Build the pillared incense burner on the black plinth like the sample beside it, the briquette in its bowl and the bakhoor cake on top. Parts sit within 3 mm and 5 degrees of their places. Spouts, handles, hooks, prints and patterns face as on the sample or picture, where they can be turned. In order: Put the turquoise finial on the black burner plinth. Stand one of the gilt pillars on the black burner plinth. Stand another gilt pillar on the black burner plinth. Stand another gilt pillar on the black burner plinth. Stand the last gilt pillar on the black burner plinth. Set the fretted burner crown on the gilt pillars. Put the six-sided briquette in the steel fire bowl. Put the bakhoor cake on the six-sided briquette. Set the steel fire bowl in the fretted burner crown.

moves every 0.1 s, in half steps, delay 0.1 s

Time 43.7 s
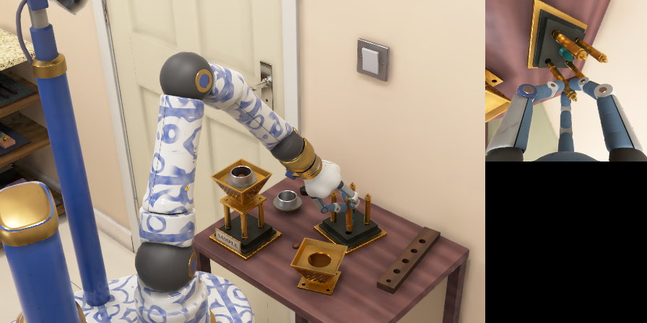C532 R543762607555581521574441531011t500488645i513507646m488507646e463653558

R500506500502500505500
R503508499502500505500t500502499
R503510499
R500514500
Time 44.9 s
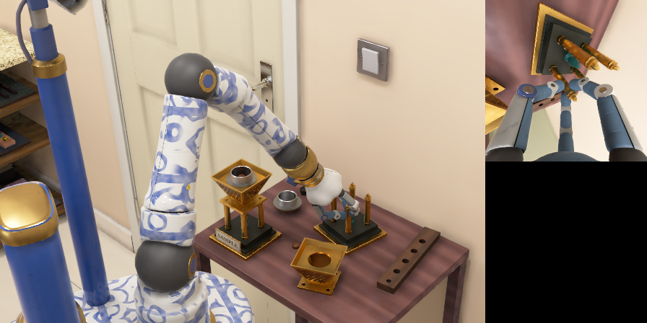C532 R543768607553582522576443531011t500488645i512507646m488507646e465655562

Rt500501500i497499499m503499499
R500498500t500499500i501500500m499500500
Rt500499500i501501500
Rt500498500i501501500m499501500
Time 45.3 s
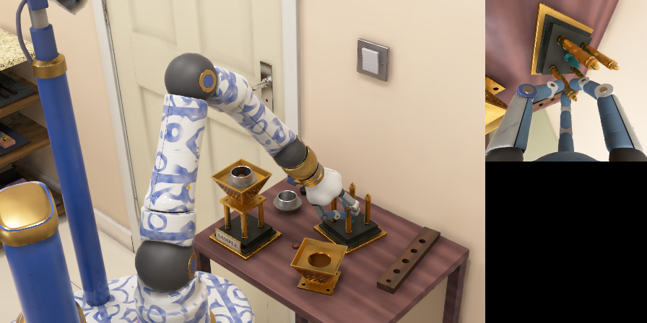C532 R543767607553582522576443531013t500488645i514507646m486507646e465655562

R500498500t500497500i502502500m498501500
Rt500493501i505503500m495503500
R500498500t500492501i505504500m495504500
Rt500493501i504503500m495503500
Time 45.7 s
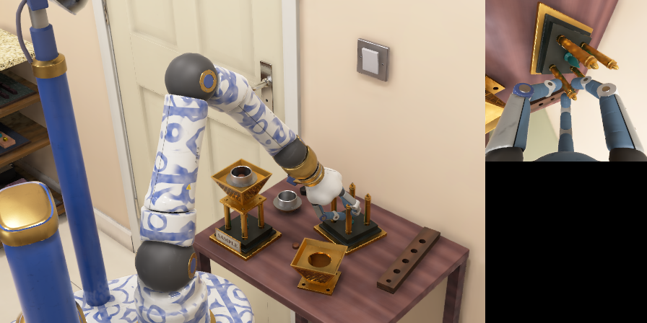C532 R543767607553582522576443531022t500482645i517509646m483509646e465655562

Rt500496501
Ri502501501
Rt500496501i504502501m497502501
R500498500t500491500i508505500m493505500
R498496499499500502500t500486500i512507500m488507500
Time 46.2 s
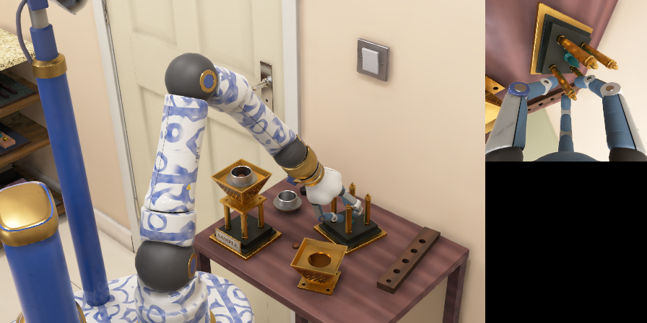C532 R543767607553582522576443531032t500476647i521512647m479512646e465655562

R497494496497498505500t500484500i514508500m485509500
R498492495496496507500t500483500i516509500m484509500
R497490492495496509500t500483500i516509500m484509500
R494488490495494511500t500482500i516509500m484509500
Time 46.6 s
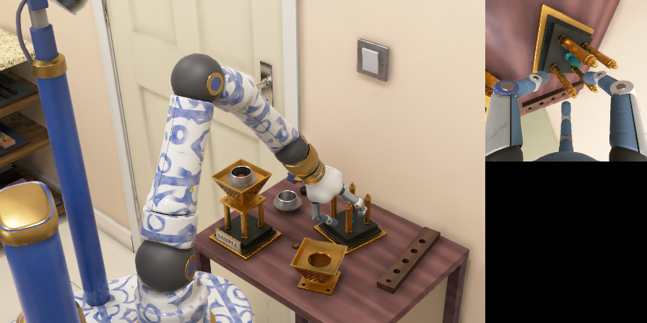C532 R543766606550584521577446533068t500457647i536521647m464521647e469653557

R491488487495494511500t500482500i516509500m484509500
R490488484495494511500t500481500i516509500m484509500
R489490481493494510500t500485500i515509500m485509500
R489492477493494510500t500490500
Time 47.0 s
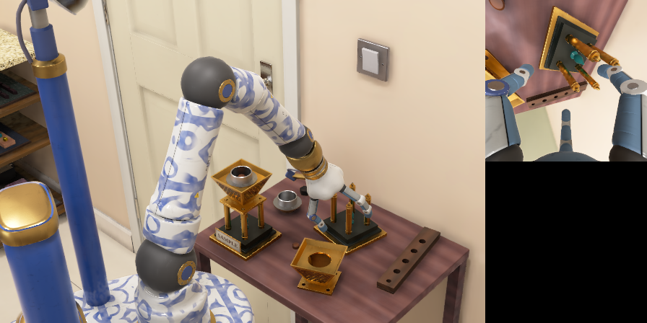C532 R541764604543588519580453538115t500434647i556532647m444532647e474651548

R488492476495494511500t500494499i505503499
R486492475495496511500
R487492473495496511500t500499500
R488494471494494512500t500501500
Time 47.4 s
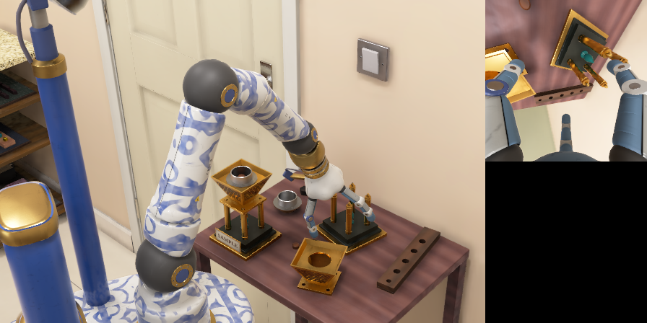C532 R538762599536592517581461543137t500423646i566538647m434538647e475649542

R489496469494494512500
R488496471495494511500
R485498472493496510500
R483500471492496512500
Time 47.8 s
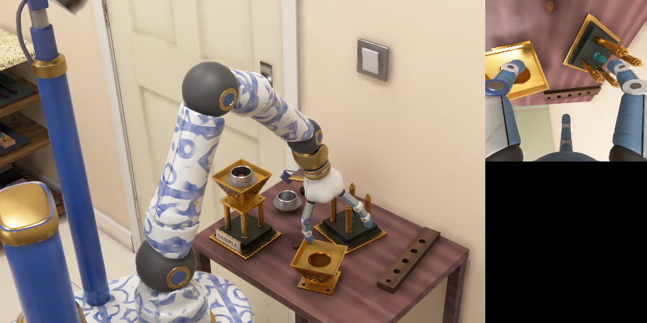C532 R535761592528595514582469548137t500424646i566538646m434538647e475648538

R483500471494494512500
R483502471495494511500
R481504470493496510500
R481506472493496510500e505498487
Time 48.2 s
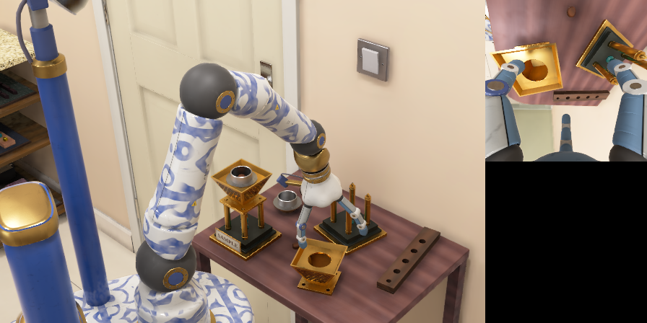C532 R531761586519598511582478552137t500424646i566538646m434538647e474647535

R481508475495494511500e506500488
R484510474495494511500
R484510478495494511500
R485510481495496511500
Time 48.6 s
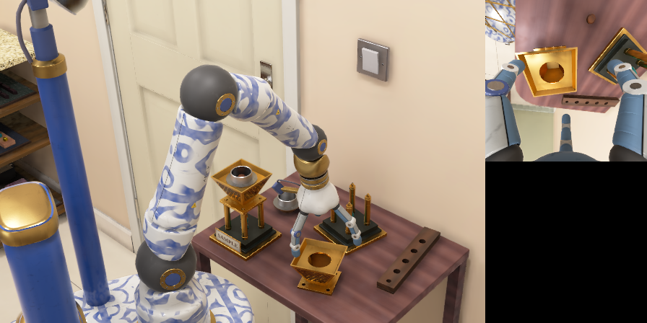C532 R527763580512599507581486557137t500424646i566538646m434538647e474647533

R489512486495496511500
R493512487493496510500
R497512492494496508500
R497510496496496507500
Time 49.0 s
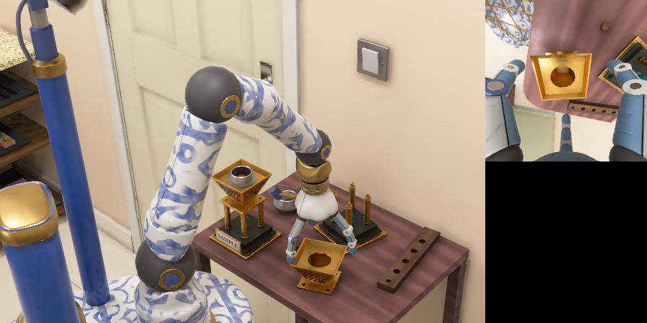C532 R524765576504600503580495560137t500424646i566538646m434538647e477648533

R498506499497498505500
R501504498498498504500
hold
hold
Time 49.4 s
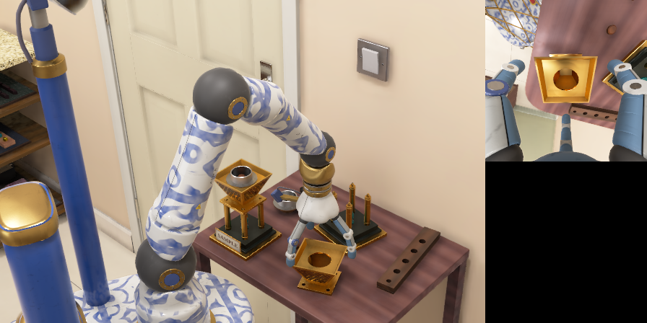C532 R524767576500600501579500561137t500424646i566538646m434538647e480649533

hold
R497508501
R497516501
R499524502498500499500
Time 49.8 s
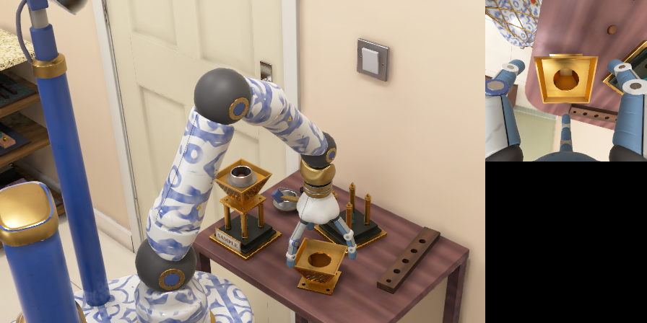C532 R524768576500600501579500562137t500424646i566538646m434538647e480649533

R499528502t500503500i497498500m502499500
R500526500t500509500i492496500m507496500
R500518500t500512500i489494500m510494500
R500510500t500509500i490494500m509495500
